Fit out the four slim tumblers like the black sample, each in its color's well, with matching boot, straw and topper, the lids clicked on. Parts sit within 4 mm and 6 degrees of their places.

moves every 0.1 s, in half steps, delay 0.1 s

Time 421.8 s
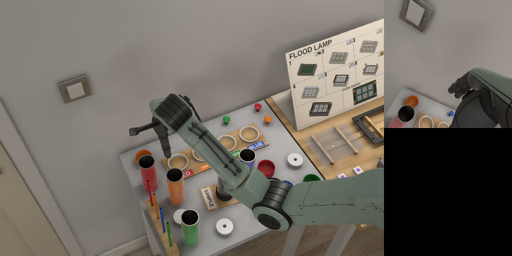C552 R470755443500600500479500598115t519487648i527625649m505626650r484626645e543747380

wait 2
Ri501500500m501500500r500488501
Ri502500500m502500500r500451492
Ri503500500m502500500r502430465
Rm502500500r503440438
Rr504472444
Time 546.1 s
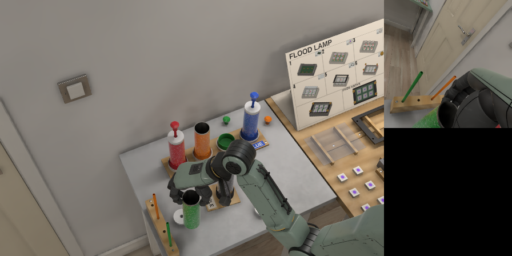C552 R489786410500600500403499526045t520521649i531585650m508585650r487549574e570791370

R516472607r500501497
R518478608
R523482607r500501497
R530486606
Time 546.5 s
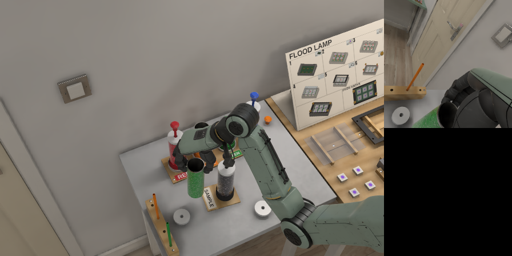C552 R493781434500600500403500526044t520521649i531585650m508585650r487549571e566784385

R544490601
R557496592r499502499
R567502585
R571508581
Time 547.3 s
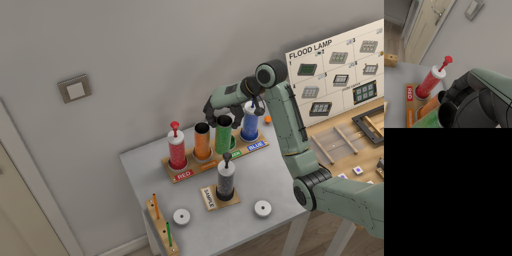C552 R516783476499600500403500526044t520521649i531585650m508585650r486552568e575775407

R519524564
R509524531
R502514509
R498504501
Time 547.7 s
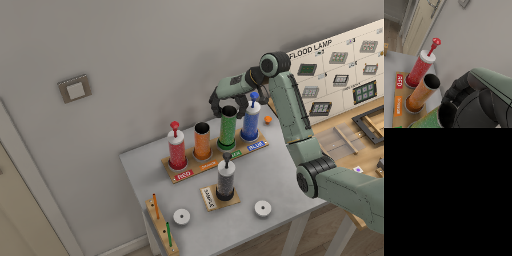C552 R520788488500600499403500526044t520521649i531585650m508585650r486552568e578770413

hold
hold
R498500504
R499502508
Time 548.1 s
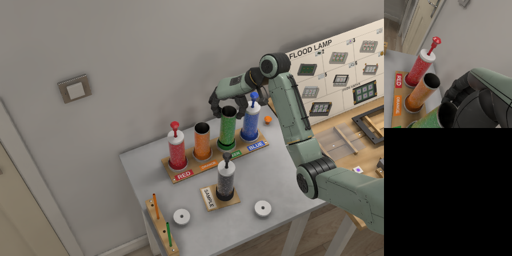C552 R520788488500600500403500526044t520521649i531585650m508585650r486552568e578770413

R499506506
R501508502
R502510499
R499512498
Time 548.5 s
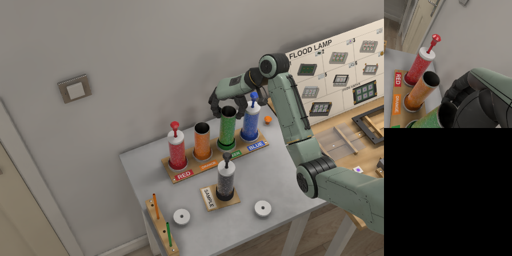C552 R520790489500600500403500526044t520521649i531585650m508585650r486552568e578770414

R498518497502500499500
R497522492503500498500
R497522492503500498500
R496518495503500498500
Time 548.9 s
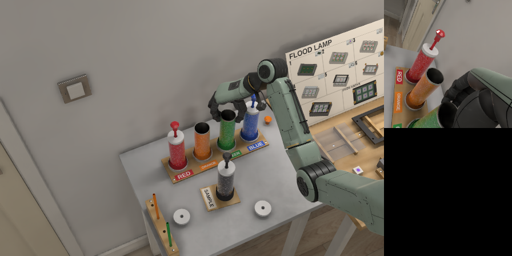C552 R519794488501600501403500526044t520521649i531585650m508585650r486552568e578772412

R498510497
R500506497
hold
hold
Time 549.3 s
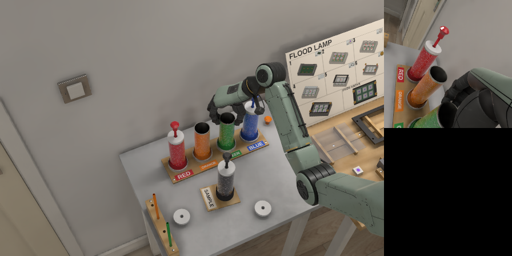C552 R519797487502600502403501526044t520521649i531585650m508585650r486552568e578773410

hold
R500500500t500510499i499496499m500495498
Rt499500500i500499500m500499500
Rt500499500i500501500m500501500
hold
Rt501500500i500501500m500501500
Rt500499500i500501500m500501500
Rt500496500i500506500m500505500r500500501
Rt500492500i500511500m500511500r500498505
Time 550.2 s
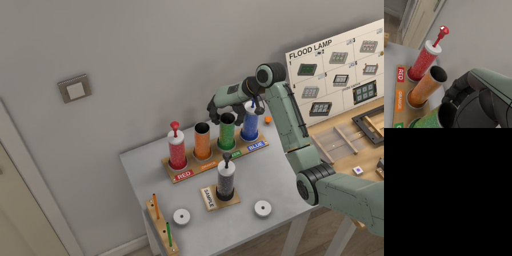C552 R519797488502600502403501526050t520518649i531587650m508587650r486552568e578773410

Rt500491500i500512500m500512500r500499506
Rt500491500i500511500m500511500r500499506
Rt500496500r500499506
Rt500499500r501498505
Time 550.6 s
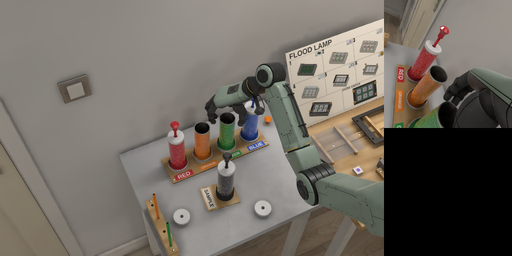C552 R519797488502600502403501526073t519508649i531601650m508601651r486550575e578773410

Rt500502500
Rr500499502
Rr500500501
hold
R500484500
R500458500
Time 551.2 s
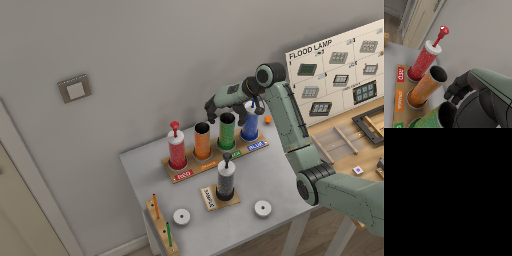C552 R519797488502600502403501526074t519510649i531603650m508602650r487548580e578773410

R506446495
R518452484
R537468466500500500500
R556484445
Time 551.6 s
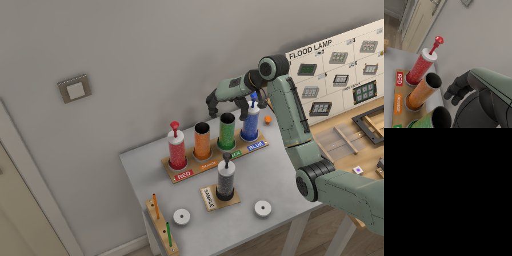C552 R521787486502600503403501526074t519510649i531603650m508603650r487548580e578772412

R570500430
R573514425
R569526423
R561534422
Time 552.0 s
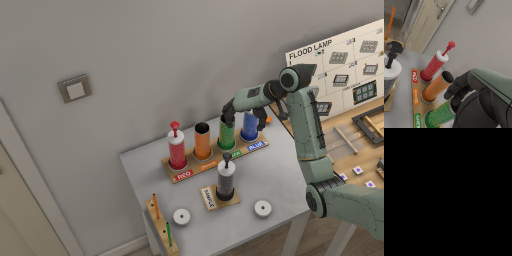C552 R535786472501600504403500526074t519510649i531603650m508603650r487548580e586781402

R552542421
R543550418496500501500
R529556417494500502500
R516560414
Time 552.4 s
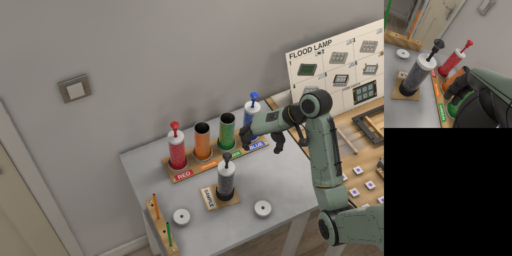C552 R547795455500600503404500526074t519510649i531603650m508603650r487548580e593791384

R505560412496498501500
R495556410
R492558412
R492564422
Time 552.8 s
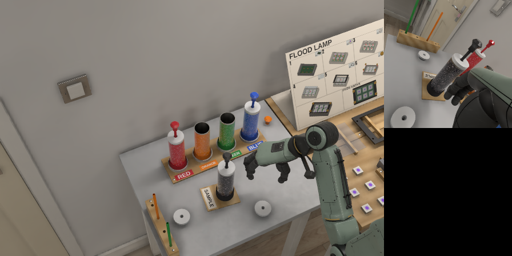C552 R548808435499600501403499526074t519510649i531603650m508603650r487548580e599797362

R493564442
R495556471
R498538491
R500516497
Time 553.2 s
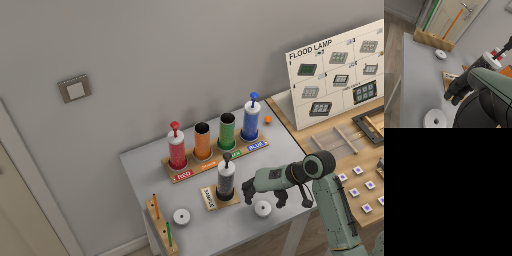C552 R547821423500600501403499526074t519510649i531603650m508603650r487548580e603799345

hold
R500500500
hold
R500504500t500503500i499498500m500496500
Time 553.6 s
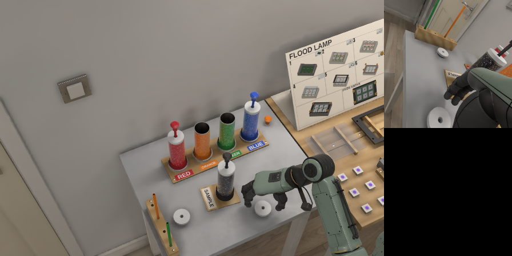C552 R547823422499600500403499526074t519510649i531603650m508603650r487548580e604798344

R500510500t500504500i499496500m500495500
R500518500m500494500
R500524500t500504500i500496500m500494500
R500522500t500504500i500496500m500494500
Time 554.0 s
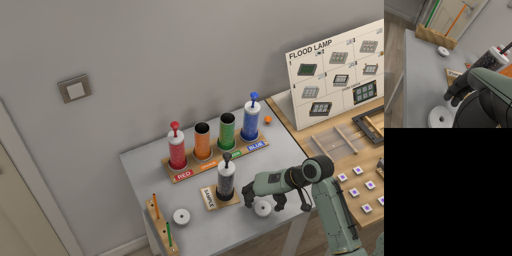C552 R547825422499600500403499526067t520513649i530599650m508598651r487548580e604798343

R500518500i500495500m500494500
R500512500t500504500i500495500m500494500
R500504500t500504500i500495500m500494500
Rt500504500i500494500m501494500
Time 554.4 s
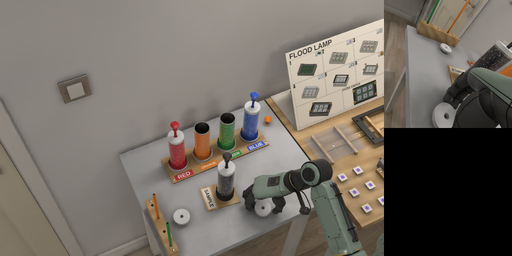C552 R547830422499600500403499526056t520517649i530594650m508590651r487548580e605798342

Rt500504500i500494500m501494500
Rt500499500i500494500m500498499
Ri500494500
Ri500494500
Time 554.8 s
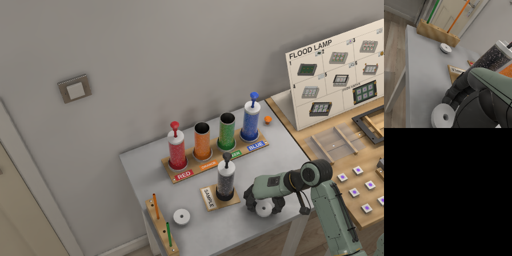C552 R547830422499600500403499526048t520519649i530587650m508586651r487548580e605798342

Rt500508499i500497499m500496499
Rt501523496i499492497m500490497r500500497
Rt503535492i498486496m500485495r500500496
Rt503538490i498482495m499483494
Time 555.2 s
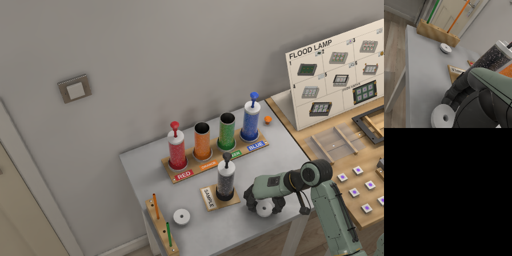C552 R547830422499600500403499526046t519519649i531585650m508584650r487548579e605798342

R500490503i498481495m499482493r500500497
R500474510500502500500m499482494r500500497
R499458528500506500500r500500497
R499446557500510500500r500501497
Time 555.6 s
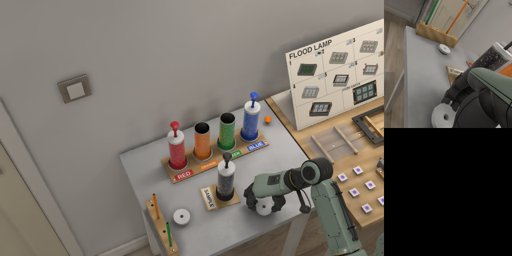C552 R547827423499600500403499526043t519521648i531584650m507584649r487548574e604798343

R498440578499514498500r500501497
R495438588499518498500t503534492i498483496m500484495r500501497
R490432584500520500500t502526495i498487497m500487496r500501497
R485426578500520500500r500501497
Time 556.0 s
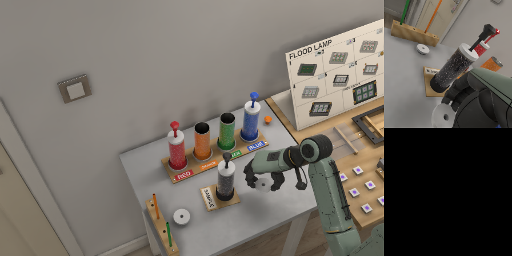C552 R546814439500600500407500536043t519521649i531584650m507583650r487549570e599798360

R477424574500520500500
R467424572500520500500r500502499
R460428569502520499500
R452434571503522500500t503530493i498485496m500486495
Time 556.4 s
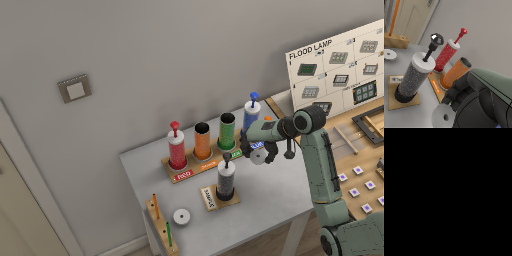C552 R541798455500600499413500550044t519520649i531584650m507583650r487551568e592792380

R447448575501520502500t503534492i498483496m500484494
R443462583501520502500t504537490i498481495m500482493
R443478586503518500500
R443490586503516500500
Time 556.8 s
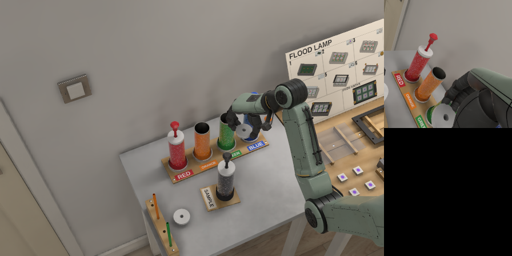C552 R530786472500600499422500563044t520521649i531584650m508583650r487552568e582783396

R453502570503512500500t503537490
R470512546503508500500
R487514523
hold
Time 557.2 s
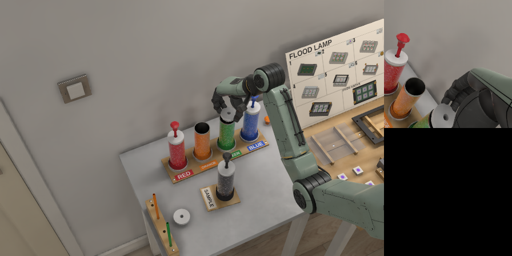C552 R519786487500600499429501570043t520521649i531584650m508583650r487552568e575776405

Rt503534491i497483495m500484494
Rt502526495i498487497m500487496r499500499
R500500500
R500504500
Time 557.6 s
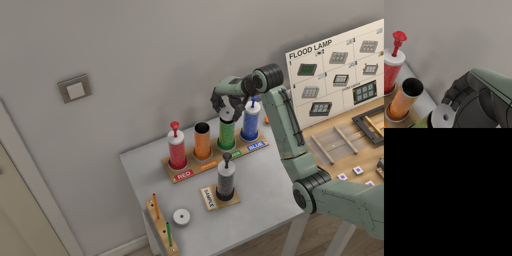C552 R519787488500600500429500570044t520521649i531584650m508583650r486552567e575776405

R501514502
R501518502
R501516502
R500514500
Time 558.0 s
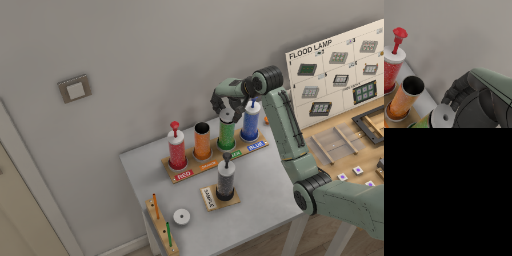C552 R519789489500600500429500570044t520520649i531584650m508583650r486552567e576776404

R500516500
R502516499
R502516499
R502522499t502531493i498485496m500486495r500500501
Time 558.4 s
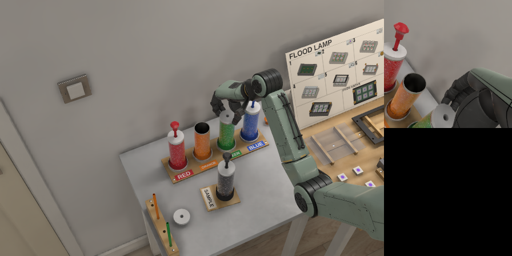C552 R519791489500600501429499570044t520520649i531584650m508583650r486552567e576777403

R502528499t503534492i498483496m500484494
R502530499t503537490i497482495m499483493
Ri498482495m499483494
hold
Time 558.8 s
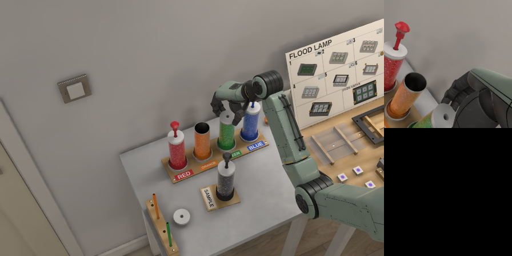C552 R519792489499600501429498570043t520520649i531583650m508583649r486552568e576778403

hold
R502520499t501519497i498491498m500492498
R502512499t500500501i499500500m500499500
R500508500t500499500i499501500m500501500
R500502500i500501500
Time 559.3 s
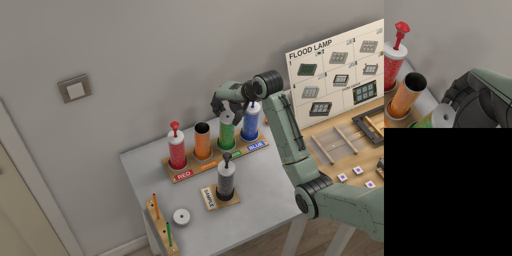C552 R519792488499600501429499570045t520520649i531584650m508583649r486552568e576778403

R502500499t500501499i500501500m500501500
R502496499t500500499i500501500m500501500
R500480500t500496500i500505500m500505500
R496462495t500493500i499512500m500512500r500498505
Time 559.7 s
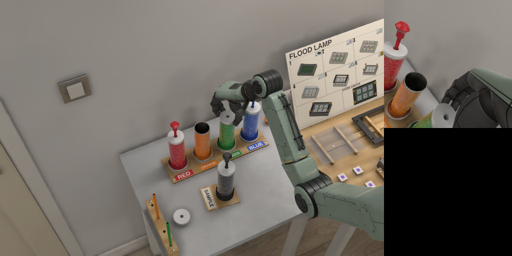C552 R519792488500600500429500570049t520518648i531586650m508585649r486552568e576778403

R480458478t500492500i500513500m500514500r500499506
R462464458t500492500i500512500m500513500r501499506
R447466440t500496500r501499506
R441466425t500499500r501498505
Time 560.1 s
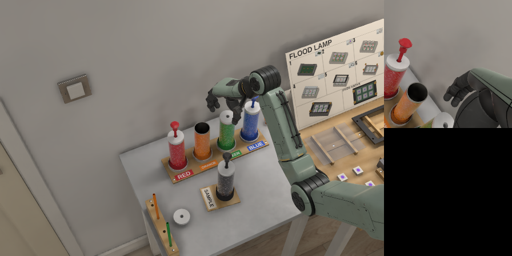C552 R515784484500600501429499570071t519510648i531600650m508599649r486551573e573776403

R444468416t500501500r500498505
R451474412
R458490408
R463512407
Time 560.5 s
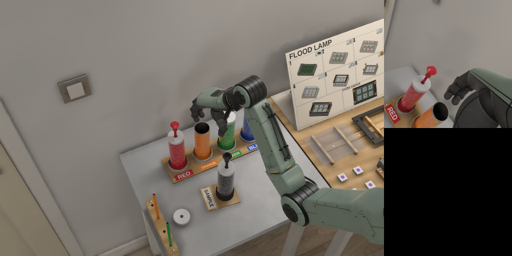C552 R503777466500600501429499571075t519509648i531603650m508603649r487548579e566778396

R464536412
R466554418
R468566424
R470572429
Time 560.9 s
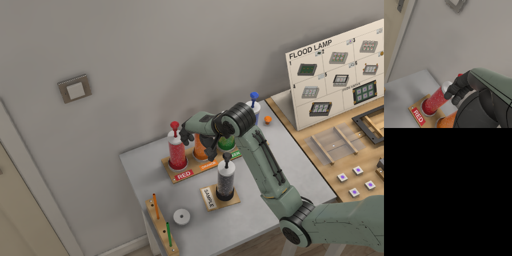C552 R495784446500600501429499571075t519509648i531603650m508603649r487548580e566784383

R470576432
R471578437
R471580437
R470580439
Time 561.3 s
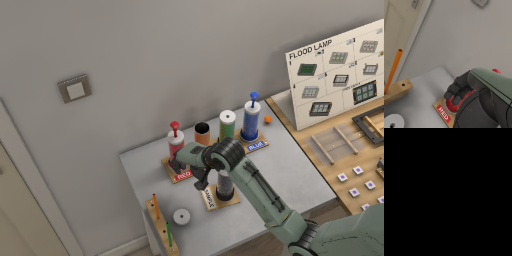C552 R488800431500600501429500571075t519509648i531603650m508603649r487548580e571791370

R473580443
R475576449
R482560464
R491542479
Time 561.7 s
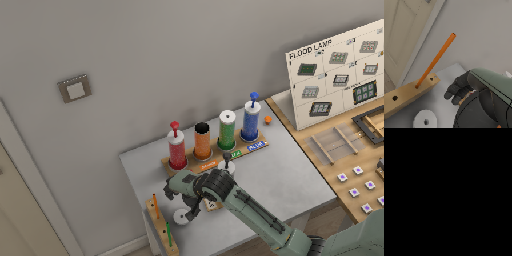C552 R483816420500600500429500570075t519509648i531603650m508603649r487548580e576794362

R497520492
R500506497
hold
hold
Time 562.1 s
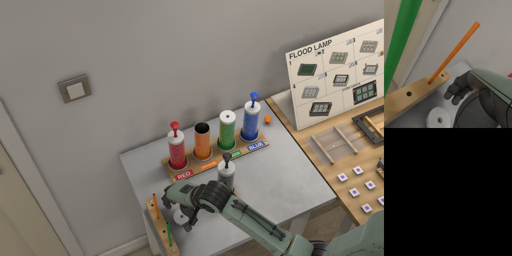C552 R481823416500600501429500570075t519509648i531603650m508603649r487548580e578795360

R500508500t500503500i500498500m500499500
R500516500t500507500i500495500m500495500
R500520500
R500522500t500506500i500495500m500495500
